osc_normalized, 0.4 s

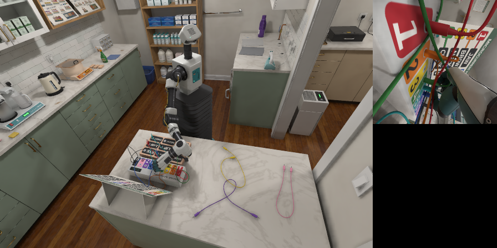R 345 -690 971, -77 -44 -46, 49 -87 1, 0, tips 16 38 106, 19 55 108, 7 43 66, -10 42 59, -21 40 54. Base. Camera 1007 -925 1898, -57 46 -68, 69 72 -9

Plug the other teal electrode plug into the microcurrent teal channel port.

[0.017, 0.007, 0.016, 0.000, 0.000, 0.000, 0.86, 0.001, -0.026, -0.005, -0.005, 0.033, 0.005, 0.000, -0.010, 0.022, 0.000, -0.007, 0.017, 0.001, -0.004, 0.011, 0.000, 0.000, 0.001]
